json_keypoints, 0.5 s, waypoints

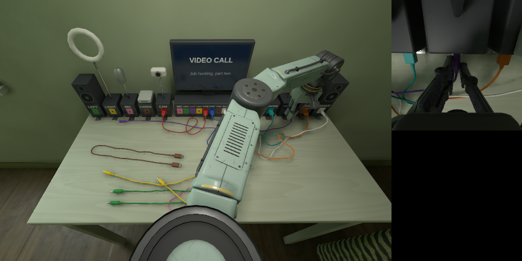R 777 -430 53, 6 1 -100, 2 -100 -1, 10. Base. Head 0 50. Camera 233 0 579, 65 0 -76, 0 -100 0
{"arm": {"points": [769.7, -431.5, 172.7, 776.9, -414.9, 53.1, 777.4, -445.1, 52.8]}, "base": [0.0, 0.0, 0.000], "head": [0.002, 0.868]}

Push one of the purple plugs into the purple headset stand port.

{"arm": {"points": [781.9, -430.5, 172.5, 791.2, -419.6, 52.9, 791.6, -440.3, 52.9]}, "base": [0.1, 0.0, 0.000]}
